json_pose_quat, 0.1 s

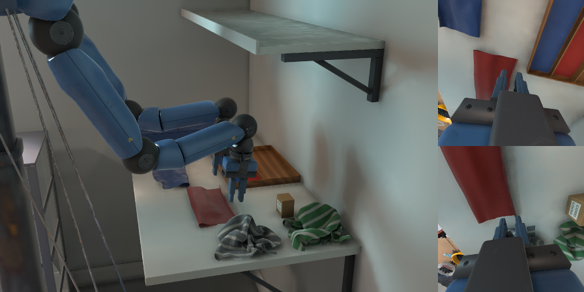R 528 -111 77, -11 1 -99, 99 -8 -11, 20. L 540 93 76, -11 1 -99, 99 -7 -11, 20. Base. Camera 115 -1287 709, 28 90 -35, 95 -30 -1
{"right": {"position": [0.528, -0.111, 0.077], "rotation": [0.042, -0.733, -0.678, 0.037], "gripper": 0.020}, "left": {"position": [0.540, 0.093, 0.076], "rotation": [0.041, -0.731, -0.680, 0.038], "gripper": 0.020}, "base": [0.000, 0.000, 0.000]}

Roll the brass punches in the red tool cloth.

{"right": {"position": [0.529, -0.111, 0.081], "rotation": [0.042, -0.732, -0.678, 0.037]}, "left": {"position": [0.540, 0.093, 0.079], "rotation": [0.042, -0.731, -0.680, 0.039]}}
